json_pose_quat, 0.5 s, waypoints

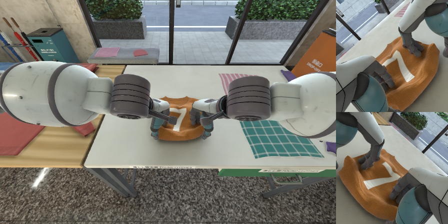R 545 -126 847, -8 -2 -100, 95 31 -8, 56, tips 21 20 153, 30 96 154, 6 96 155. L 541 34 849, -9 3 -99, -95 31 10, 55, tips 21 -20 153, 30 -96 154, 6 -96 154. Base. Head 0 48. Camera 245 0 1274, 67 0 -74, 0 -100 0
{"right": {"position": [0.545, -0.126, 0.847], "rotation": [0.024, -0.588, -0.808, 0.031], "gripper": 0.056, "thumb": [0.021, 0.020, 0.153], "index": [0.030, 0.096, 0.154], "middle": [0.006, 0.096, 0.155]}, "left": {"position": [0.541, 0.034, 0.849], "rotation": [0.029, 0.587, -0.808, -0.041], "gripper": 0.055, "thumb": [0.021, -0.020, 0.153], "index": [0.030, -0.096, 0.154], "middle": [0.006, -0.096, 0.154]}, "base": [0.000, 0.000, 0.000], "head": [0.003, 0.838]}

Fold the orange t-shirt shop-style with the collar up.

{"right": {"position": [0.537, -0.126, 0.847], "rotation": [0.037, -0.584, -0.809, 0.052], "thumb": [0.021, 0.019, 0.154], "index": [0.030, 0.095, 0.154], "middle": [0.006, 0.096, 0.154]}, "left": {"position": [0.534, 0.033, 0.849], "rotation": [0.045, 0.586, -0.807, -0.059], "thumb": [0.021, -0.019, 0.153], "index": [0.030, -0.097, 0.154]}}
